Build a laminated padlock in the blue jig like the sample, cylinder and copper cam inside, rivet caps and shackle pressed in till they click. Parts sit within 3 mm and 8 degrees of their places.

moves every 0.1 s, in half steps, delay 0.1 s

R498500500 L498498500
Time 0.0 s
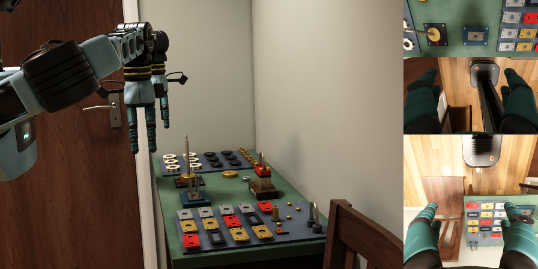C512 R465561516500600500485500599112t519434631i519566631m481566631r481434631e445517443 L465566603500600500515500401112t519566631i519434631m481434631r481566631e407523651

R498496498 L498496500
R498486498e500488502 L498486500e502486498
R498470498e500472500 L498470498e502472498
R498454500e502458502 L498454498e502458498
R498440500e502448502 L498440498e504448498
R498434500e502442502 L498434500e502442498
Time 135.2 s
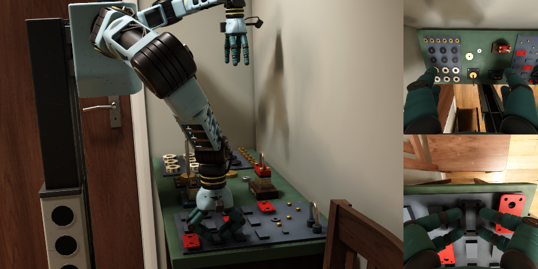C512 R502625524500600500401500486024t519480609i519520609m481520609r481480609e483517473 L525529658500600500516500401112t519566631i519434631m481434631r481566631e467487706

R497494508t500505497i500493496m500493496r500507496
R493486523i500492496m500492496r500508496
R487476552t500506497m500491495r500508495
R481468585i500491495
R477464612
R472464627
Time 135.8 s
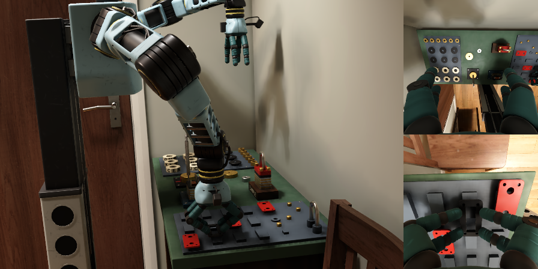C512 R501622531500600500401500486024t519480609i519520609m481520609r481480609e485519474 L525529658500600500516500401112t519566631i519434631m481434631r481566631e467487706

R469462633
R468462635e574542587
R468462635502498500500
R468464635
R470462635
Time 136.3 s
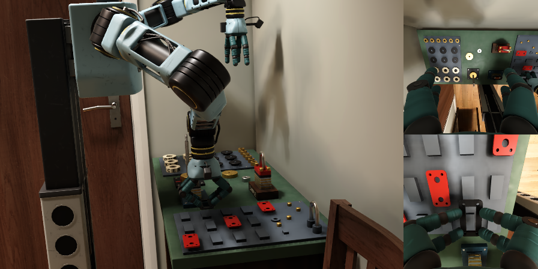C512 R495614561500600500401500485024t519480609i519520609m481520609r481480609e502529494 L525529658500600500516500401112t519566631i519434631m481434631r481566631e467487706

R470462635500498500500
R470462635
R469464633
R472470623
R474476606
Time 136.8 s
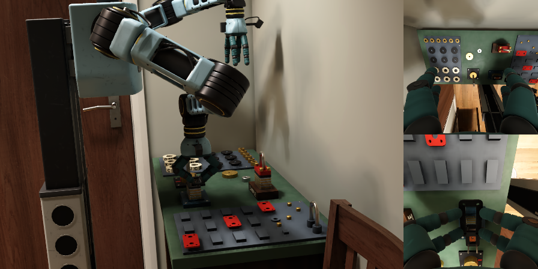C512 R490607589500600499401500484024t519480609i519520609m481520609r481480609e510536520 L525529658500600500516500401112t519566631i519434631m481434631r481566631e467487706

R482488575
R486498548
R493504523
R495504511
hold
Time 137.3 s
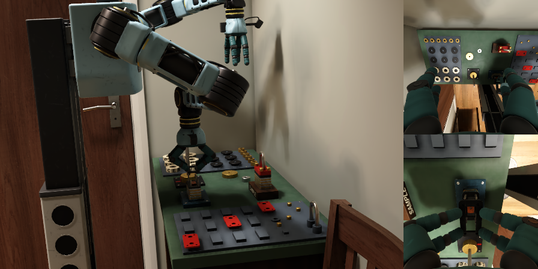C512 R487605602500600499401500484024t519480609i519520609m481520609r481480609e510538531 L525529658500600500516500401112t519566631i519434631m481434631r481566631e467487706

hold
hold
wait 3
R499500494
hold
hold
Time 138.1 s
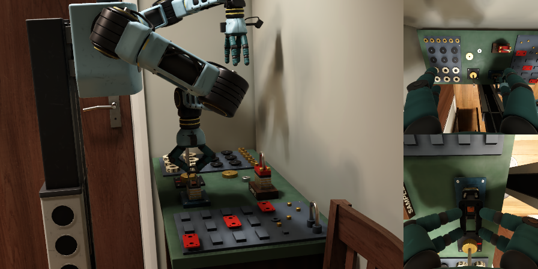C512 R487606602500600500401500484024t519480609i519520609m481520609r481480609e510538530 L525529658500600500516500401112t519566631i519434631m481434631r481566631e467487706

hold
R498498498
hold
R498500498
R499510496
R499522494500498500500
R499528492
R499530494
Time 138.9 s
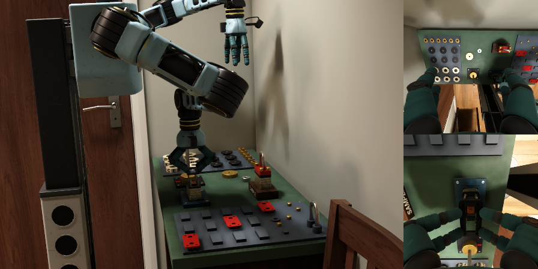C512 R487608602500600499401500484024t519480609i519520609m481520609r481480609e509539530 L525529658500600500516500401112t519566631i519434631m481434631r481566631e467487706

R499532496
R499532496
R498530498
R498522498
hold
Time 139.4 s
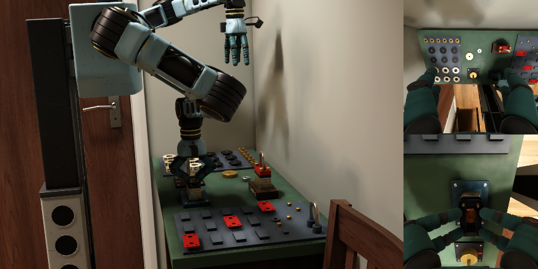C512 R487614601500600499401500484024t519480609i519520609m481520609r481480609e508541530 L525529658500600500516500401112t519566631i519434631m481434631r481566631e467487706

R498506498
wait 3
Rt500504498i500493497m500493496r500506497
R500502498t500501499i500498499m500498499r500502499
R500500498t500499500i500501500m500501500r500499500
R500496498t500497500i500504500m500504500r500496500
R500486498t500496500
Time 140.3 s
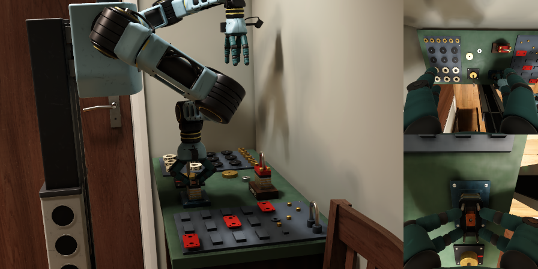C512 R487616601500600500401500484024t519480609i519520609m481520609r481480609e508542530 L525529658500600500516500401112t519566631i519434631m481434631r481566631e467487706

R501470496
R517446488
R537432475
R565450455
R591480441500502500500
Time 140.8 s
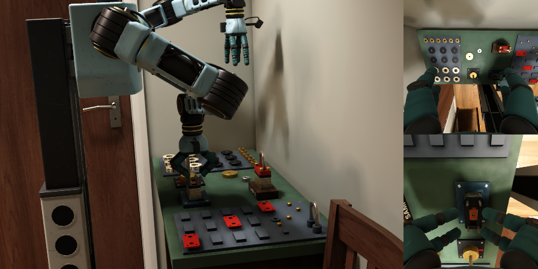C512 R491607599500600500401500484032t519476609i519524609m481524609r481476609e511537525 L525529658500600500516500401112t519566631i519434631m481434631r481566631e467487706

R606512431
R614526428
R613534426
R613536426
R612536429
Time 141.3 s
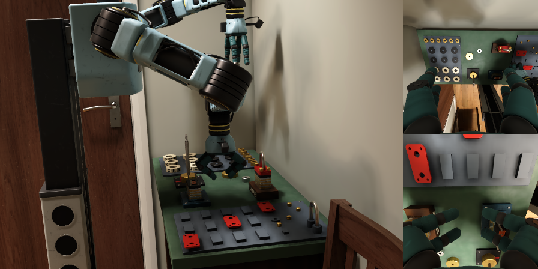C512 R510609587499600500401499484032t519476609i519524609m481524609r481476609e511532514 L525529658500600500516500401112t519566631i519434631m481434631r481566631e467487706

R610536429500502498500
R600534436e497488480
R585534444
R559528462
R535522475
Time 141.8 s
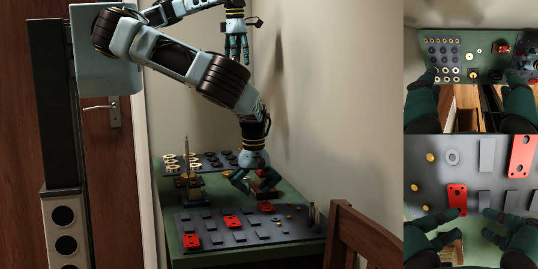C512 R533618572499600500401499485032t519476609i519524609m481524609r481476609e509530507 L525529658500600500516500401112t519566631i519434631m481434631r481566631e467487706

R517516488
hold
R502504498
hold
hold
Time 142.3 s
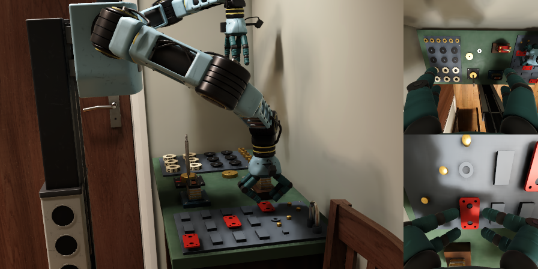C512 R537620570500600500401500485032t519476609i519524609m481524609r481476609e509530507 L525529658500600500516500401112t519566631i519434631m481434631r481566631e467487706

hold
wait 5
R498510500
R498520502
R498528502
R500526500
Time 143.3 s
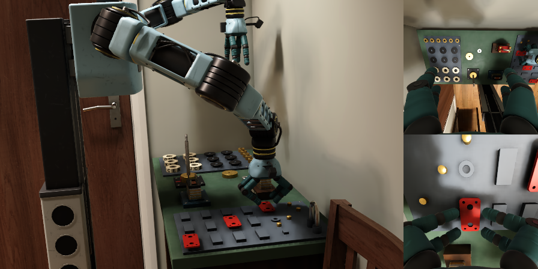C512 R537622570500600500401500485032t519476609i519524609m481524609r481476609e509531508 L525529658500600500516500401112t519566631i519434631m481434631r481566631e467487706

R500518500
hold
hold
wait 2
Rt500505500i500495500m500495500r500505500
hold
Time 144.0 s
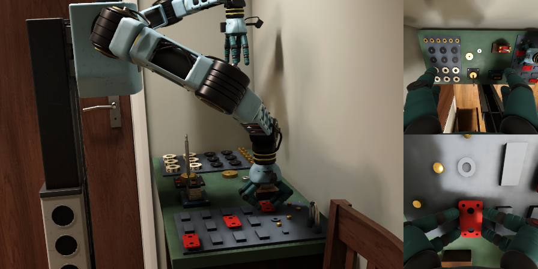C512 R537625570500600500401500485032t519476609i519524609m481524609r481476609e509533510 L525529658500600500516500401112t519566631i519434631m481434631r481566631e467487706

Ri500495500m500495500
Rt500501500i500498499m500498499r500501499
Rt500503499i500496498m500496498r500504498
Rt500504498i500494497m500494497r500506497
R494496501i500493497m500493497r500507497
R488490504t500505497i500493496m500493496r500508496
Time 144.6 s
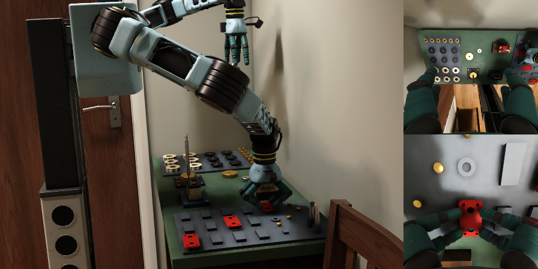C512 R537625571500600500401500485024t519480609i519520609m481520609r481480609e509533510 L525529658500600500516500401112t519566631i519434631m481434631r481566631e467487706

R472480514i500492496m500492496
R449470529t500506497i500491495m500491495r500509495
R425462544
R408458555
R399456560500498500500
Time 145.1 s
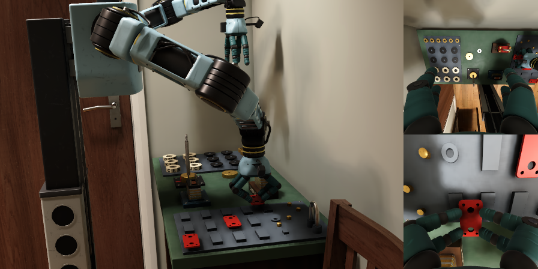C512 R526620577500600500401500485024t519480609i519520609m481520609r481480609e509532510 L525529658500600500516500401112t519566631i519434631m481434631r481566631e467487706

R395456562
R394456565
R392456565
R392456565e508510557
R394456565
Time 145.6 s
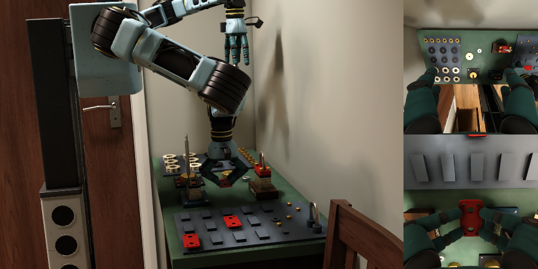C512 R505611591501600500401501485024t519480609i519520609m481520609r481480609e510534517 L525529658500600500516500401112t519566631i519434631m481434631r481566631e467487706

R399460560
R410468552
R429480540
R453492526
R472500514
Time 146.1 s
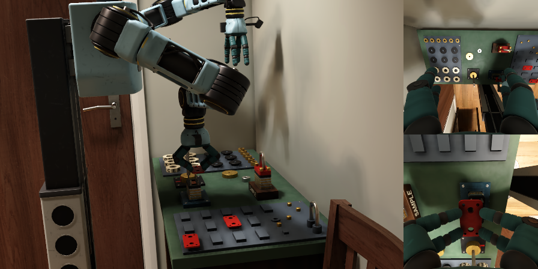C512 R488605601501600500401500485024t519480609i519520609m481520609r481480609e510537529 L525529658500600500516500401112t519566631i519434631m481434631r481566631e467487706

R485504506
hold
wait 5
R499500496
hold
hold
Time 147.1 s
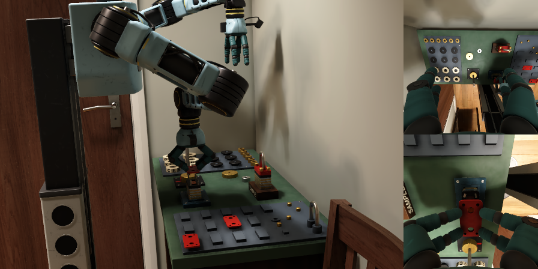C512 R487606602500600500401500484024t519480609i519520609m481520609r481480609e510538531 L525529658500600500516500401112t519566631i519434631m481434631r481566631e467487706

hold
R499508496
R499516494
R499526492
R499528492
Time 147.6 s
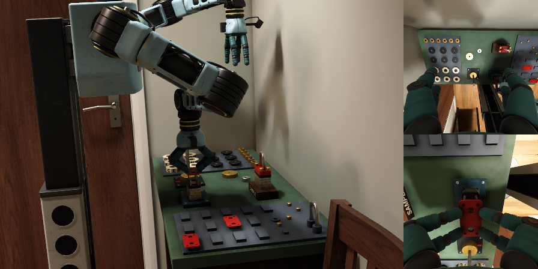C512 R487608601500600500401500484024t519480609i519520609m481520609r481480609e509539530 L525529658500600500516500401112t519566631i519434631m481434631r481566631e467487706

R499528494
R499528496
R497526496
R498520498
R498512498
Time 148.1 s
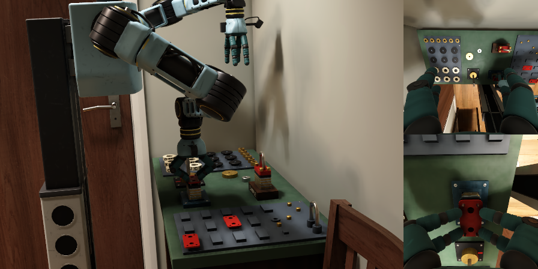C512 R487613601500600500401500484024t519480609i519520609m481520609r481480609e508540530 L525529658500600500516500401112t519566631i519434631m481434631r481566631e467487706

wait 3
R498500498t500504497i500493496m500493496r500507496
Rt500502499i500498499m500498499r500502499
Rt500499500i500501500m500501500r500499500
R500496498t500497500i500504500m500504500r500496500
R500486498t500496500
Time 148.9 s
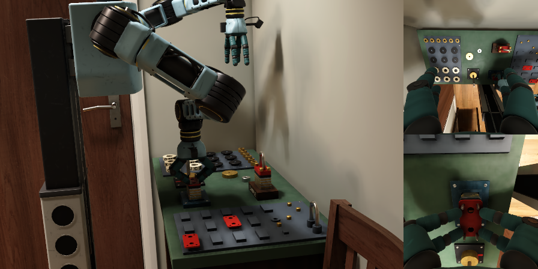C512 R487615601500600500401500484024t519480609i519520609m481520609r481480609e508541530 L525529658500600500516500401112t519566631i519434631m481434631r481566631e467487706

R501472494
R512458472i500502500m500502500
R525452444
R539470414
R548494393
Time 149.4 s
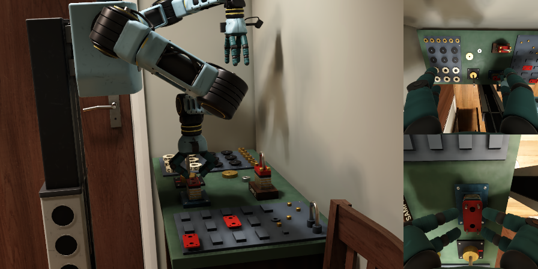C512 R489608596500600500401500484032t519476609i519524609m481524609r481476609e510537522 L525530658500600500516500401112t519566631i519434631m481434631r481566631e467487706

R553516380
R556526377
R556528377
R556530377
R556530377
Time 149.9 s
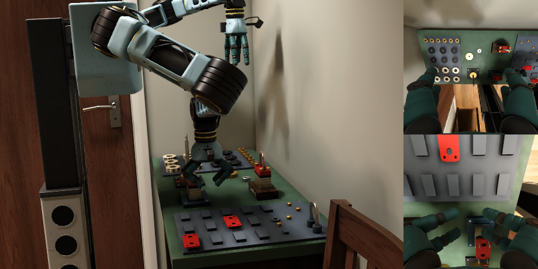C512 R500611572500600500401500484032t519476609i519524609m481524609r481476609e505529498 L525529658500600500516500401112t519566631i519434631m481434631r481566631e467487706

R555530380
R550530390
R540530408
R528526436
R517522461
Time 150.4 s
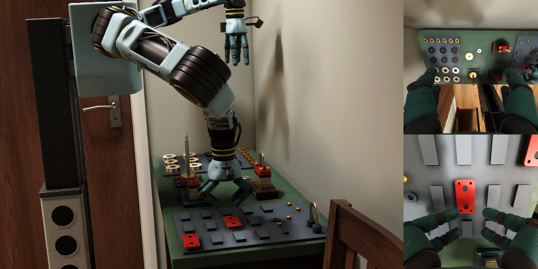C512 R511618550500600500401500484032t519476609i519524609m481524609r481476609e496524485 L525529658500600500516500401112t519566631i519434631m481434631r481566631e467487706

R508514481
R503508492
hold
hold
hold
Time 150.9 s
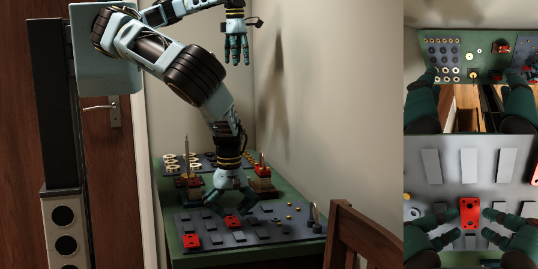C512 R512620546500600500401500484032t519476609i519524609m481524609r481476609e496524484 L525529658500600500516500401112t519566631i519434631m481434631r481566631e467487706

hold
hold
hold
R498500502
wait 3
R498510502
R500520502
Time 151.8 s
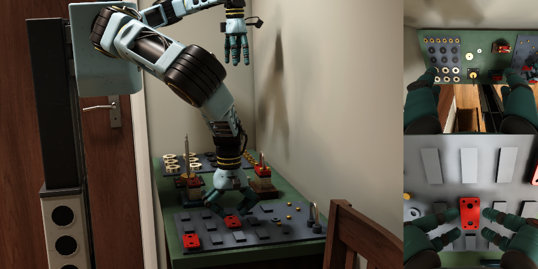C512 R513621546500600500401500484032t519476609i519524609m481524609r481476609e496524484 L525529658500600500516500401112t519566631i519434631m481434631r481566631e467487706

R500526502
R500526502
R498518500
hold
hold
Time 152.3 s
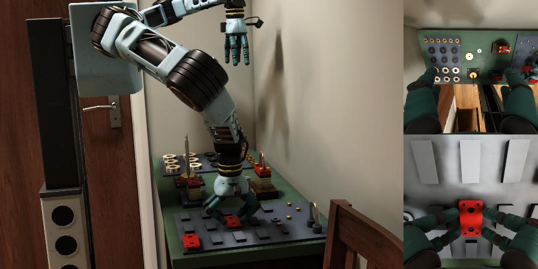C512 R513625547500600500401500484032t519476609i519524609m481524609r481476609e497526486 L525529658500600500516500401112t519566631i519434631m481434631r481566631e467487706

R498500500
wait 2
Rt500505500i500495500m500495500r500505500
hold
Rt500505500i500495500m500495500r500505500
Rt500501499i500498499m500498499r500501499
Rt500503499i500495498m500495498r500504498
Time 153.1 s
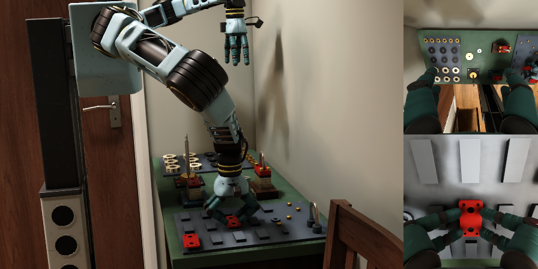C512 R513625547500600500401500484024t519480609i519520609m481520609r481480609e497526486 L525529658500600500516500401112t519566631i519434631m481434631r481566631e467487706

Rt500504498i500494497m500494497r500506497
R498496502m500494497r500507497
R495486507t500505497i500493496m500493496r500507496
R487474524i500492496m500492496r500508496e513492508
R474464550t500506497i500491495m500492495r500509495
R460458578
R450456597
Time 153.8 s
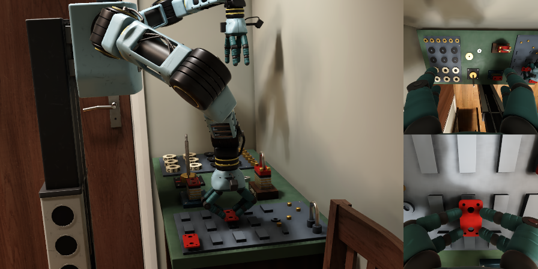C512 R510620553500600500401500484024t519480609i519520609m481520609r481480609e499526489 L525529658500600500516500401112t519566631i519434631m481434631r481566631e467487706

R446456608
R443458615
R441458617
R441458615
R441458615
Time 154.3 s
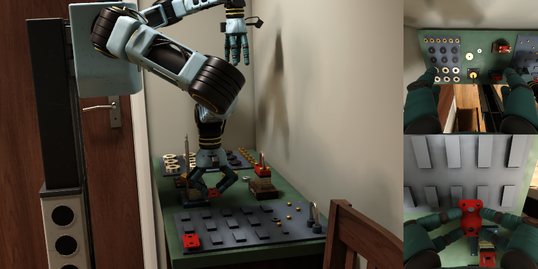C512 R500613574500600499401500484024t519480609i519520609m481520609r481480609e506531501 L525529658500600500516500401112t519566631i519434631m481434631r481566631e467487706

R442458613
R446464606
R450470595
R460480576
R472492550
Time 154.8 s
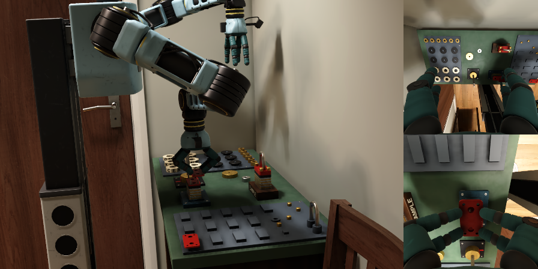C512 R490605596500600499401500484024t519480609i519520609m481520609r481480609e510537523 L525529658500600500516500401112t519566631i519434631m481434631r481566631e467487706

R483500526
R491504511
R495504505
hold
hold
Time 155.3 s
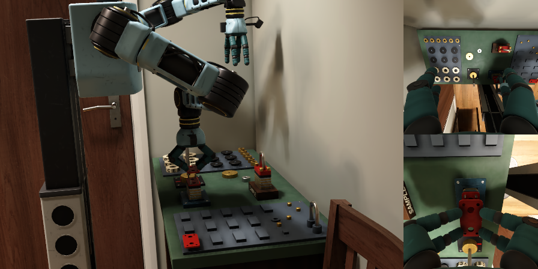C512 R487606602500600500401500484024t519480609i519520609m481520609r481480609e510539530 L525529658500600500516500401112t519566631i519434631m481434631r481566631e467487706

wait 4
R499498496
hold
hold
hold
R499512494
R499524492500498500500
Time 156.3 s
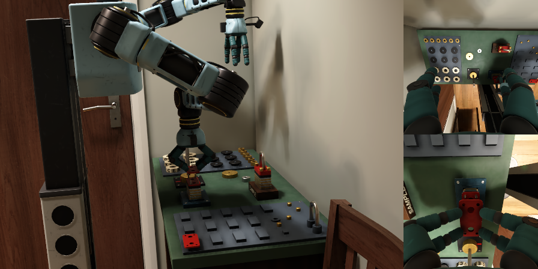C512 R487606602500600500401500484024t519480609i519520609m481520609r481480609e510539530 L525529658500600500516500401112t519566631i519434631m481434631r481566631e467487706

R499532492
R499532494
R499528496
R497526496
R498518498
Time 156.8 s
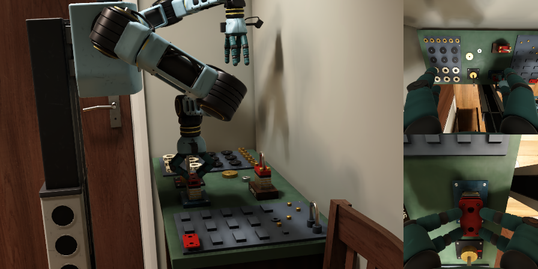C512 R487612601500600500401500484024t519480609i519520609m481520609r481480609e509540530 L525529658500600500516500401112t519566631i519434631m481434631r481566631e467487706

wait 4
R500500498t500503499i500495498m500496498r500505498
Rt500501500i500501500m500501500r500501500
Rt500498500i500502500m500502500r500498500
R498496498t500495500i500504500m500504500r500496500
R497484496
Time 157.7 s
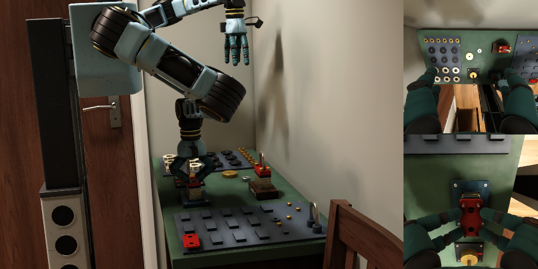C512 R487614601500600500401500484027t519479609i519522609m481522609r481479609e508541530 L525529658500600500516500401112t519566631i519434631m481434631r481566631e467487706

R498470486r500497500
R500466454r500498500
R501470413
R500488379500502500500
R500502361
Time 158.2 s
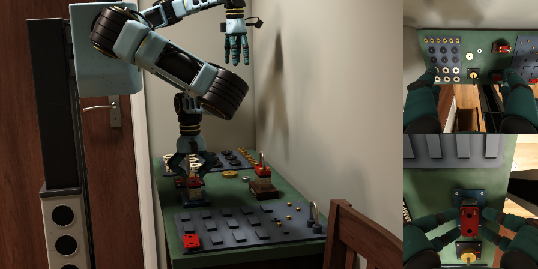C512 R487608593500600500401500484033t519476609i519524609m481524609r481476609e509539524 L525530659500600500516500401112t519566631i519434631m481434631r481566631e467487706

R499514353
R498520351498502500500e457454362
R498522351e444450366
R498522351498502500500e430444370
R498520351e417440376
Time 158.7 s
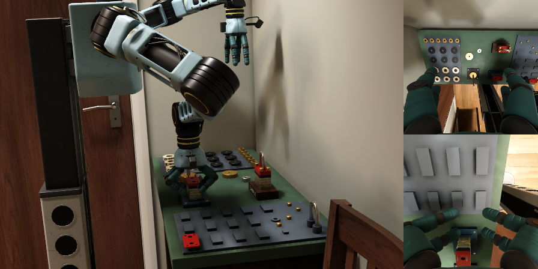C512 R487612560500600500401500485033t519476609i519524609m481524609r481476609e499528490 L525529658500600500516500401112t519566631i519434631m481434631r481566631e467487706

R499520353500502500500e404436386
R499520353e394434399
R499520355500504500500
R500522365
R500522381
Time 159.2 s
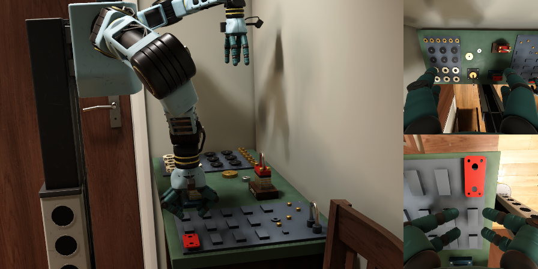C512 R487616533500600501401500486033t519476609i519524609m481524609r481476609e482518473 L525529658500600500516500401112t519566631i519434631m481434631r481566631e467487706

R499522415
R499520446
R499514474
R498510488
R499504494
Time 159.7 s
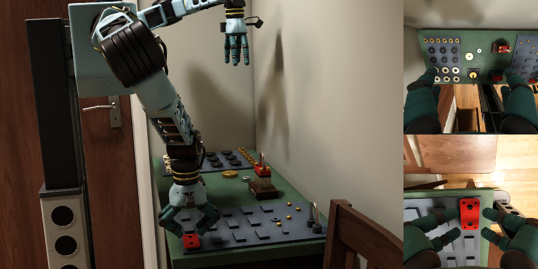C512 R487620519500600501401500487033t519476609i519524609m481524609r481476609e470511467 L525529658500600500516500401112t519566631i519434631m481434631r481566631e467487706

hold
hold
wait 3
R498500502
R497500504
hold
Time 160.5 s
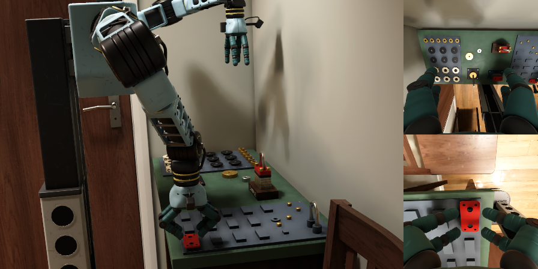C512 R487621518500600500401500487033t519476609i519524609m481524609r481476609e470512467 L525529658500600500516500401112t519566631i519434631m481434631r481566631e467487706

hold
hold
hold
R499508508
R500518512
R500526512
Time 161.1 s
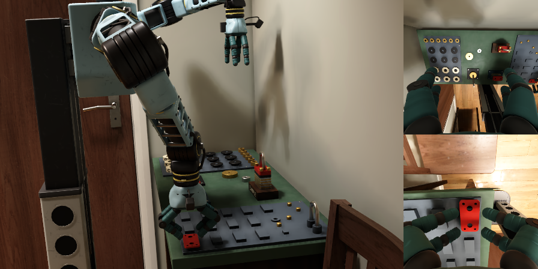C512 R487622519500600500401500487033t519476609i519524609m481524609r481476609e472513467 L525529658500600500516500401112t519566631i519434631m481434631r481566631e467487706

R499526508
R498518502
hold
R498502500
hold
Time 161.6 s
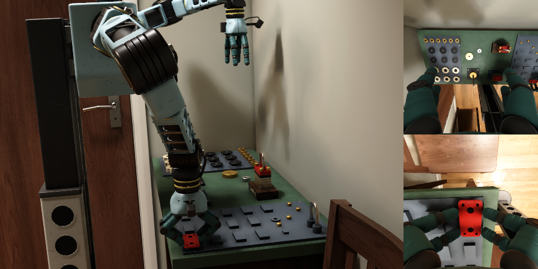C512 R487625520500600500401500487033t519476609i519524609m481524609r481476609e475515469 L525529658500600500516500401112t519566631i519434631m481434631r481566631e467487706

hold
hold
Rt500505500i500495500m500495500r500505500
hold
Rt500505500i500495500m500495500r500505500
Rt500501499i500499499m500499499r500501499
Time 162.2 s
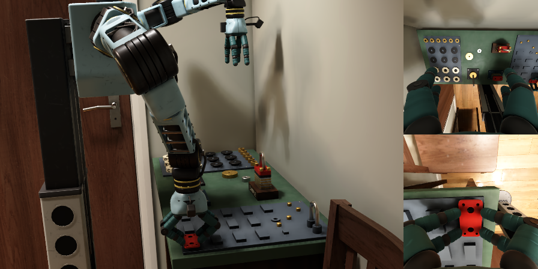C512 R487625520500600500401500487026t519479609i519521609m481521609r481479609e475515469 L525529658500600500516500401112t519566631i519434631m481434631r481566631e467487706

Rt500503498i500495497m500495497r500505497
Rt500504498i500494497m500494497r500506497
R499498504r500507497
R498490512t500505498i500493497m500493497
R497480539t500505497i500492496m500492496r500508496
R498472573i500491495m500491495r500508495
R496466605t500506497
